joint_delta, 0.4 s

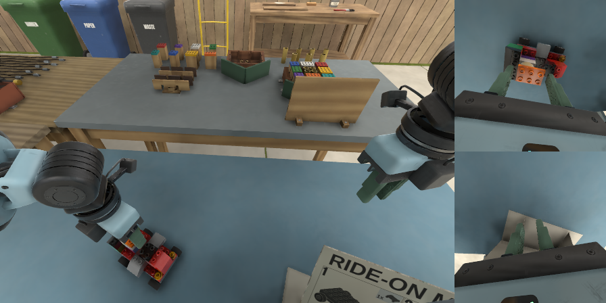R joints 133 69 -87 135 105 -98 -117, 355 -282 1002, 0 0 -100, 8 -100 0, 23. L joints 125 47 -107 128 86 -77 46, 395 182 868, 1 -1 -100, -58 -82 0, 61. Torso joints 391. Base. Head -7 46. Camera 200 -10 1295, 69 -8 -72, -12 -99 0

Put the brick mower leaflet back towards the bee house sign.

R502498502499504498501512 L502501502500504498499500 E501500
